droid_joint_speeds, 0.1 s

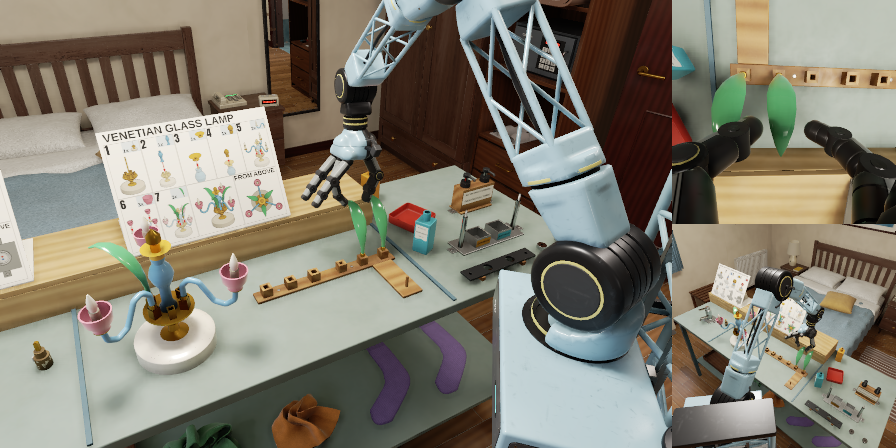R joints 36 33 -11 101 12 56 -97, 522 -418 1039, -7 17 -98, 73 68 7, 41, tips 0 -33 176, 30 124 157, 0 31 178, -30 125 157. Torso joints 567. Base. Camera 283 652 1651, 22 -81 -54, -96 -27 1

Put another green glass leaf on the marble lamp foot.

[0.00, 0.07, 0.03, 0.05, 0.02, -0.13, -0.01, 0.73, 0.000, 0.000, 0.000, 0.000, 0.000, 0.000, 0.000, 0.000, 0.000, 0.000, 0.000, 0.000, 0.000, 0.000, 0.000, 0.00]
